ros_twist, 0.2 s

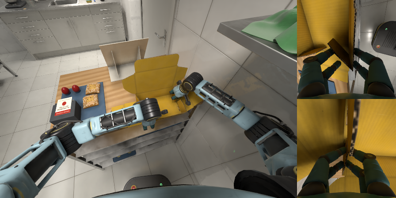R 571 -225 953, 41 10 -91, -26 97 -1, 0, tips 18 -6 130, 19 7 131, -19 1 129, -19 -12 125. L 414 -27 962, 33 5 -94, -94 -13 -33, 38, tips 18 21 131, 19 -33 131, -19 -21 131, -19 22 131. Base. Head -6 52. Camera 126 -8 1512, 61 -7 -79, -11 -99 0

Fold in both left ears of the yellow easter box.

right_twist: {linear: {x: 0.000, y: 0.000, z: 0.000}, angular: {x: 0.00, y: 0.00, z: 0.00}}
right_gripper: {position: 0.000}
right_thumb: {thumb_x: 0.000, thumb_y: 0.000, thumb_z: 0.000}
right_index: {index_x: 0.000, index_y: 0.000, index_z: 0.000}
right_middle: {middle_x: 0.000, middle_y: 0.000, middle_z: 0.000}
right_ring: {ring_x: 0.000, ring_y: 0.000, ring_z: 0.000}
left_twist: {linear: {x: -0.001, y: -0.007, z: -0.004}, angular: {x: 0.00, y: -0.02, z: 0.00}}
left_gripper: {position: 0.034}
left_thumb: {thumb_x: 0.000, thumb_y: 0.004, thumb_z: 0.000}
left_index: {index_x: 0.000, index_y: 0.000, index_z: 0.000}
left_middle: {middle_x: 0.000, middle_y: 0.010, middle_z: 0.000}
left_ring: {ring_x: 0.000, ring_y: 0.008, ring_z: -0.002}
cmd_vel: {linear: {x: 0.000, y: 0.000}, angular: {z: 0.00}}
head: {pan: 0.00, tilt: 0.00}
